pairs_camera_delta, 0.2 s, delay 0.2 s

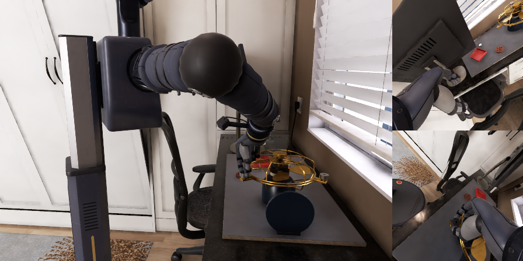R 142 123 826, 1 97 23, -14 -22 96, 7, tips 12 31 124, 17 63 125, 6 43 68, -10 40 60, -21 40 55. L -47 -185 1352, 2 97 23, -100 0 8, 56, tips 15 -11 125, 24 -82 125, 6 -82 125, -10 -40 66, -22 -39 59. Base. Camera 454, -2 -97 -23

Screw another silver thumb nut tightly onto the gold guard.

R: position x=+1 y=-1 z=+0 rotation rx=+0.5 ry=+22.3 rz=+5.0 grip=-7 thumb thumb_x=+8 thumb_y=+18 thumb_z=-6 index index_x=+1 index_y=-17 index_z=-6 middle middle_x=+0 middle_y=+0 middle_z=-3 ring ring_x=+0 ring_y=+1 ring_z=-3 little little_x=+0 little_y=+1 little_z=-2 | L: position x=+0 y=+0 z=+0 grip=+1 thumb thumb_x=+0 thumb_y=+0 thumb_z=+0 index index_x=+0 index_y=+0 index_z=+0 middle middle_x=+0 middle_y=+0 middle_z=+0 ring ring_x=+0 ring_y=+0 ring_z=+0 little little_x=+0 little_y=+0 little_z=+0 | base forward=+0 left=+0 turn_left=+0.0
